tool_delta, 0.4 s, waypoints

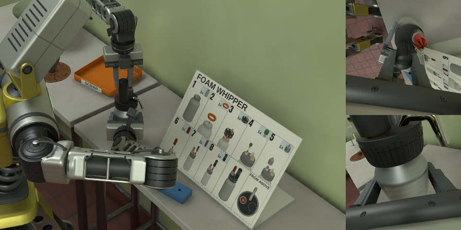R -92 1155 1449, -4 19 98, 100 0 4, 79. L -100 1008 1428, 0 100 0, 97 0 23, 28. Base. Camera 1262, 3 62 78, 100 -5 0

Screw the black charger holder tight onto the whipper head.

R500500500500500500491 L500500500501501595492 B500500500
